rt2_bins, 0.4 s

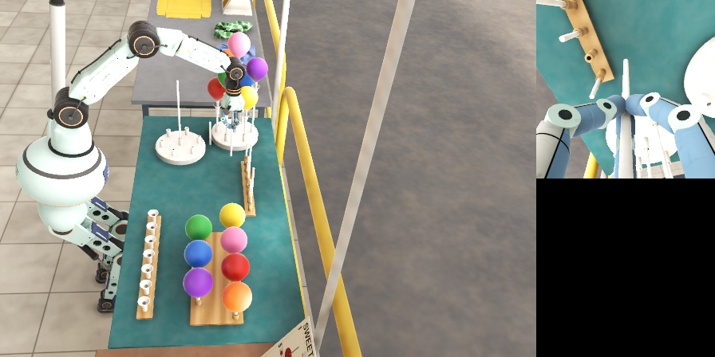R 565 -28 234, 0 -2 -100, -51 86 -2, 2, tips 0 -8 146, 7 4 146, -10 5 146. Base. Camera 143 -1703 1435, 26 72 -65, 96 -27 8

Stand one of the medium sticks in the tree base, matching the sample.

0 80 177 129 129 127 124 255 128 128 128 129 129 128 128 128 128 128 128 128
